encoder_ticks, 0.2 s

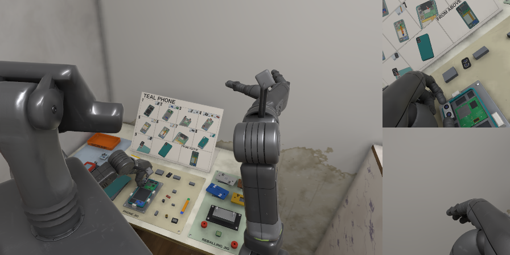R joints 61 -6 -19 124 15 -86 100, 458 31 591, 38 92 0, 92 -38 10, 96, tips 15 -12 123, 21 106 124, 4 106 125, -13 107 122, -28 104 102. L joints -11 24 15 118 11 -72 28, 375 415 21, 8 1 -100, -88 -47 -7, 12, tips 17 -28 106, 18 -66 108, 6 -45 64, -10 -43 57, -22 -41 52. Torso joints 359. Base. Camera -33 -291 814, 57 62 -54, 75 -66 5
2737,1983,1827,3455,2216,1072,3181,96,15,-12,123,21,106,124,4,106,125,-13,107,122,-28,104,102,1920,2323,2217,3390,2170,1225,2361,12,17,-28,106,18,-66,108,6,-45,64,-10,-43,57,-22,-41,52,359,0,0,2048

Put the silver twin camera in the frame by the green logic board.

2737,1983,1827,3455,2215,1072,3181,96,15,-12,123,21,106,124,4,106,125,-13,107,122,-28,104,102,1896,2321,2265,3375,2271,1283,2348,0,17,-33,104,18,-62,107,6,-45,64,-10,-43,57,-21,-41,52,359,0,0,2048
